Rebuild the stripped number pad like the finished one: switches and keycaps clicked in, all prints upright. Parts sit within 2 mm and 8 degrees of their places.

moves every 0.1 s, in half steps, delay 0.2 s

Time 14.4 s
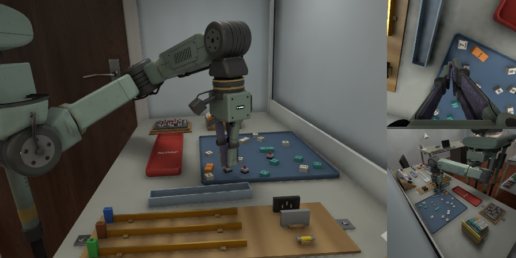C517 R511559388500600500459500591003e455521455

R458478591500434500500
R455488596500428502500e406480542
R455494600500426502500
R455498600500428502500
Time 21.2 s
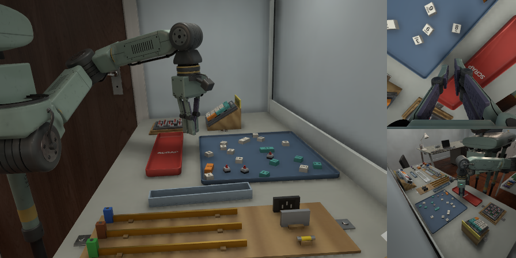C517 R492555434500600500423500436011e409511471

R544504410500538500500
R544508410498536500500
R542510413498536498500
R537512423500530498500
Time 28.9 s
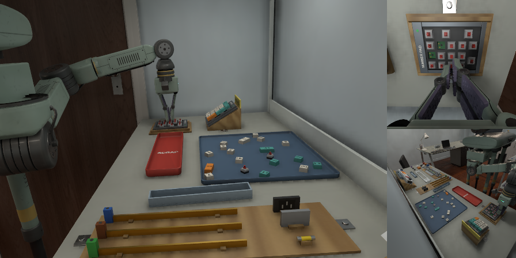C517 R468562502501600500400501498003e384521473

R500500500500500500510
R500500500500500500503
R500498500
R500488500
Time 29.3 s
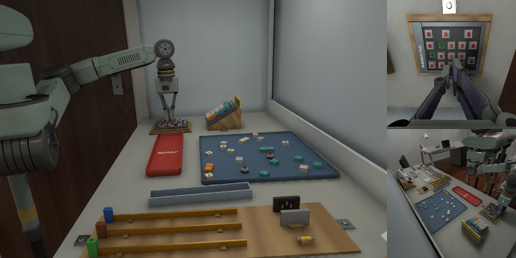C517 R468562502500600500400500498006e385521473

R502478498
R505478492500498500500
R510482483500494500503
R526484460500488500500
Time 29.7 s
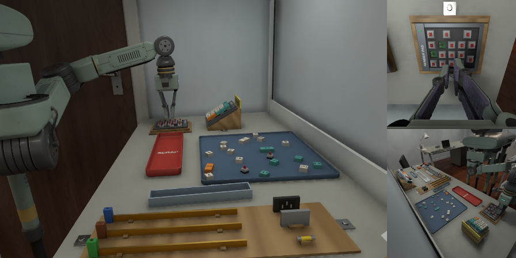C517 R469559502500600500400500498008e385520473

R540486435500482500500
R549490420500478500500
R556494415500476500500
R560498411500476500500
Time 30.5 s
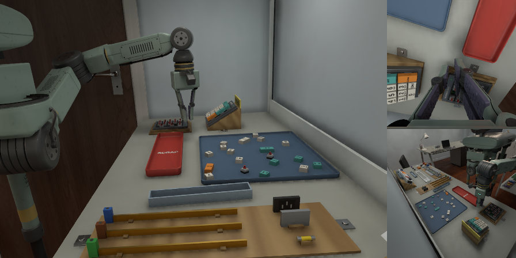C517 R488555471500600501405500469011e397512471

R566500416500474498500
R568500416498474498500
R566500420498476500500e576498483
R568500420500476500500e584508482
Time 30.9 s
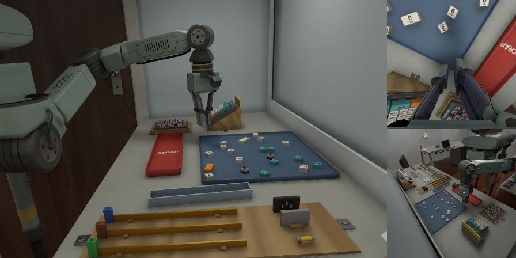C517 R502555452500600500413500451011e413510470

R567500422500474498500e581502475
R570500420500474498500e579494467
R569502422500476498500
R573506422500476498500
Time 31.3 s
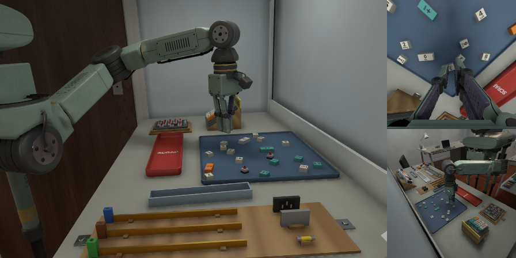C517 R517555434500600500424500435011e431510465

R571510426500476498500
R560514437498480498500
R549514450498486498500
R533512469500492500500
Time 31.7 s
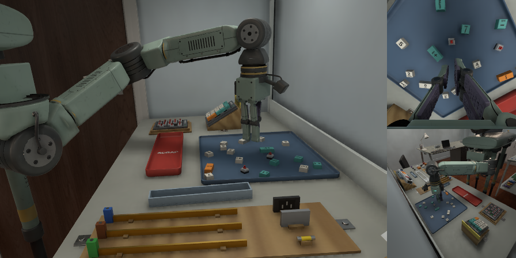C517 R532557417500600500437500423011e449509455

R515508485500496500500
R504504496
R502502500500500498500
hold
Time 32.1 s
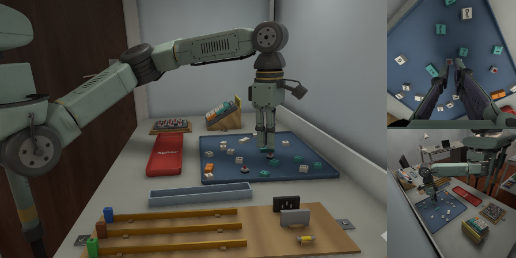C517 R538559411499600500441499419011e457510449

hold
R500506504500498500500
R501514506
R501520506500498500500
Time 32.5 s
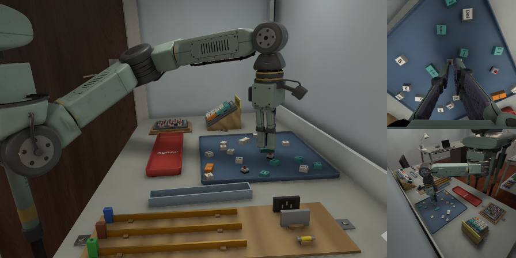C517 R538560412500600500441500419011e457510449

R502522502
R500516500
hold
hold
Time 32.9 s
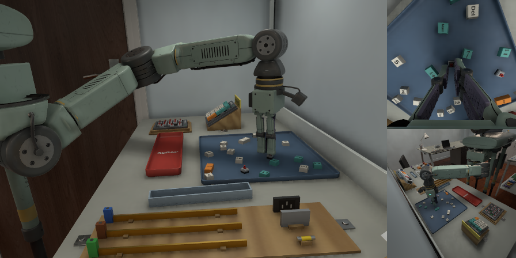C517 R538564412500600500442500418011e457512450

R500500500500500500489
hold
hold
hold
hold
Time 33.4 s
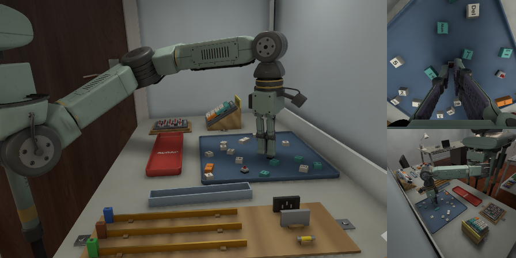C517 R538564412500600500443500418006e457512450

hold
hold
hold
R500488500
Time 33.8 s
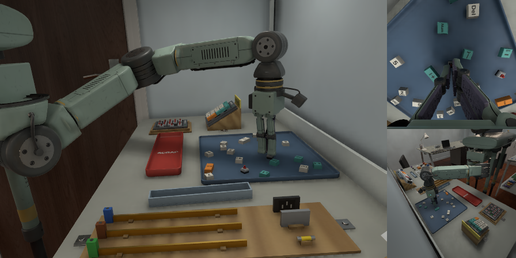C517 R538564412500600500443500418003e457512450

R500474502
R495468506500496500500
R487470515500486500500
R468472537500470500500e470500525
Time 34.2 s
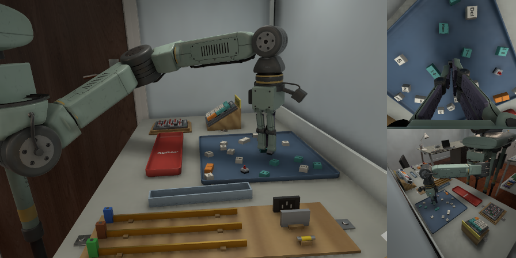C517 R538561413500600500443500418003e456511450

R451476556500454500500e450504542
R439484571500442500500
R433488576500434500500e426498545
R432494580498432502500e426510545
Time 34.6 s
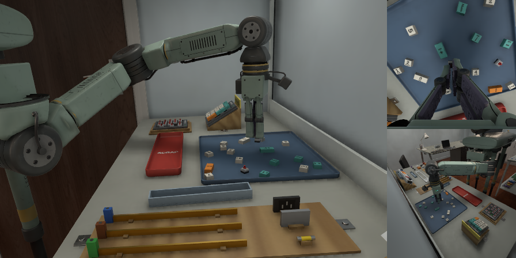C517 R530555422501600500467500406003e449510455

R435500578498434502500e424502535
R430502580500432502500e417492529
R433500576500436502500
R432500580500434502500e424504523
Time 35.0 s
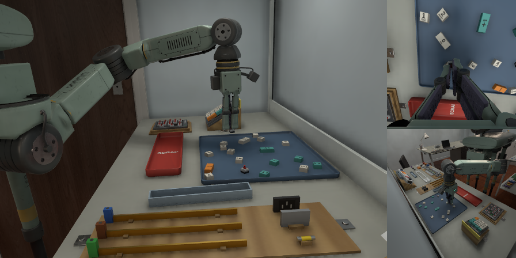C517 R516554440501600500518499402003e432510464

R432500580500432500500e428518524
R432500580500432500500e426510515
R433500576500434502500e433514512
R431500576500434502500e437522512
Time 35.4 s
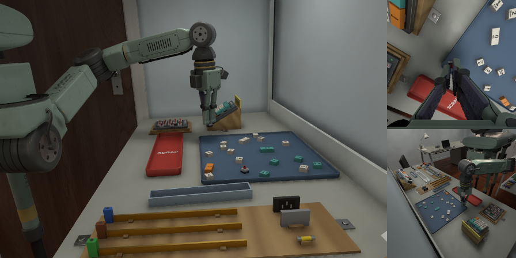C517 R501554457501600500564499423003e414511470

R433502578500434502500e435512506
R432504580502436500500
R435506574502440500500
R442508567500448502500
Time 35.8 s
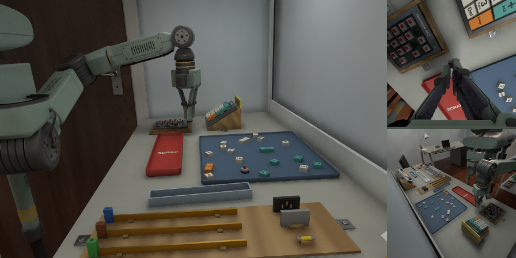C517 R486554475501600499593499464003e399514472

R453508554500460502500
R473508534502476500500
R486504517502488500500
R495502506500496500500
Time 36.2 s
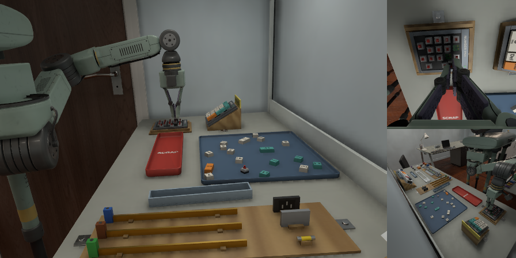C517 R474556488500600500600500499003e388513471

hold
hold
hold
R502508498
R502514498
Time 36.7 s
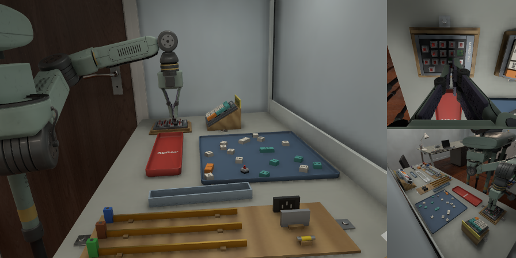C517 R473556490500600500600500502003e386513471

R500518498
R500520500
R500518500
R500514500
